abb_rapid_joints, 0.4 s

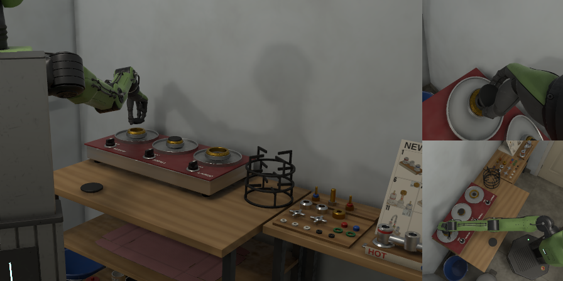R joints 59 25 38 -65 22, 702 -474 957, 0 0 -100, 77 -64 0, 59, tips 15 9 125, 24 83 126, 7 84 125, -10 42 56. Torso joints 726. Base. Camera -1464 -86 1559, 91 -30 -30, -31 -95 2
MoveAbsJ [58.7,25.4,38.4,-64.8,21.6], vmax, fine, tool0;
g_MoveTo 59.3;
Set_thumb [14.8,8.9,124.6];
Set_index [23.6,82.7,125.8];
Set_middle [6.5,83.7,125.3];
Set_ring [-9.9,42.4,55.6];
Set_torso [725.8];
Set_base [0.0,0.0,0.0];

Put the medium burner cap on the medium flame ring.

MoveAbsJ [58.2,25.3,36.9,-62.6,23.3], vmax, fine, tool0;
g_MoveTo 44.5;
Set_thumb [16.8,23.9,123.6];
Set_index [23.6,74.7,124.8];
Set_middle [5.5,75.7,124.3];
Set_ring [-9.9,43.4,55.6];
